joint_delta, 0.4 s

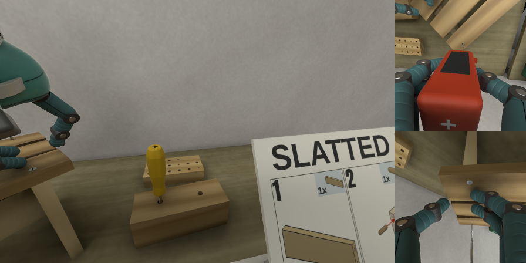R joints 111 9 -85 92 67 -65 -28, 383 240 972, 40 34 -85, -78 62 -12, 29, tips 0 -24 145, 12 22 146, -12 23 147. L joints 100 85 -69 87 -71 103 129, 461 382 1142, 1 -7 -100, -19 98 -7, 34, tips 0 23 143, 12 -28 147, -12 -28 147. Torso joints 479. Base. Head 0 22. Camera 200 0 1070, 93 0 -37, 0 -100 0

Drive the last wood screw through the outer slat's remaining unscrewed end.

R499497494498497499500503t500500500i500505502m500500500 L495502500504499494500485t500458474i500541481m500540483 B500500500
